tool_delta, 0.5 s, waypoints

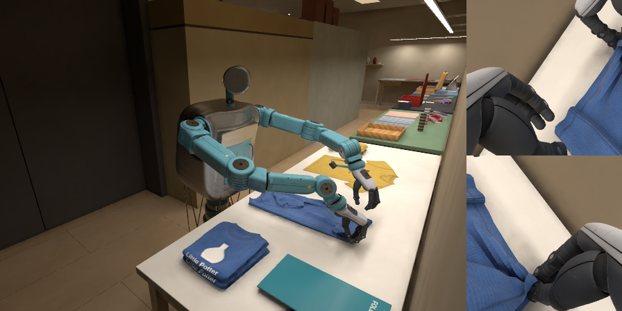R 403 591 772, 3 100 -1, 93 -3 -37, 0, tips 14 40 125, 22 51 126, 6 45 124. L 498 540 917, 0 100 0, -50 0 87, 28, tips 15 -25 124, 21 -68 125, 4 -68 126. Base. Camera 1413, 0 34 94, 100 1 0

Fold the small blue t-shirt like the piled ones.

R500500500t505534483i496476487m499492495 L500493507501500499499t500500500i500500500m500500500
